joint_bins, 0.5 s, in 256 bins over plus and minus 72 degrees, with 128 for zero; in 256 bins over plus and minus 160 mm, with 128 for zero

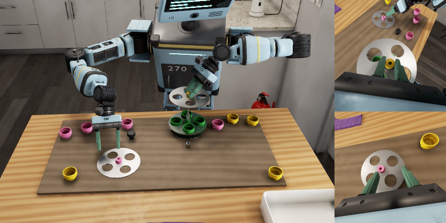R joints 116 52 -92 98 -117 53 41, 660 -265 69, 64 16 -75, 24 -97 -1, 62. L joints 145 42 -99 129 -91 48 36, 434 29 197, 34 -57 -75, -86 -52 0, 25. Torso joints 392. Base. Camera 1614 87 920, -82 -10 -57, -12 99 -1

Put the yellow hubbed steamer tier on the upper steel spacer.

128 113 129 83 129 129 129 144 128 127 128 128 127 128 129 0 127 128 128 128
